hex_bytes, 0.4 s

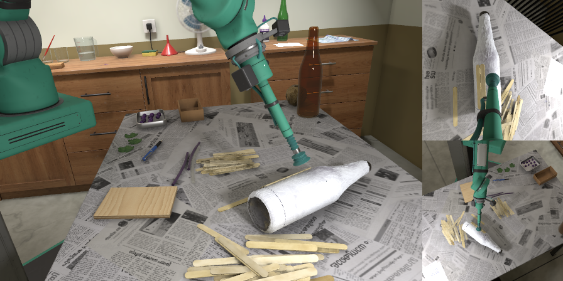R 148 272 496, 42 88 -23, 55 -44 -71, 0. Camera 1122, -2 41 91, 100 6 0

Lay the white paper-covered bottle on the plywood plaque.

7EE7DA91BA4A6B07E4FFF
